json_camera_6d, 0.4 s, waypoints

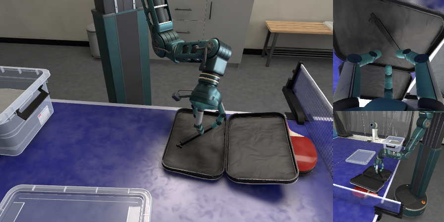R 128 46 788, 6 79 61, 50 -56 66, 42, tips 0 -29 153, 25 15 153, -26 15 153. Camera 601, 0 -78 -63
{"arm": {"position": [0.128, 0.046, 0.788], "rotation": [-0.862, -0.268, 0.430, 0.503, -0.555, 0.663], "gripper": 0.042, "thumb": [0.000, -0.029, 0.153], "index": [0.025, 0.015, 0.153], "middle": [-0.026, 0.015, 0.153]}}

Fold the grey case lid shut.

{"arm": {"position": [0.260, 0.007, 0.756], "rotation": [-0.773, -0.186, 0.606, 0.582, -0.586, 0.563], "gripper": 0.041, "thumb": [0.000, -0.028, 0.153], "index": [0.025, 0.014, 0.152], "middle": [-0.025, 0.014, 0.153]}}
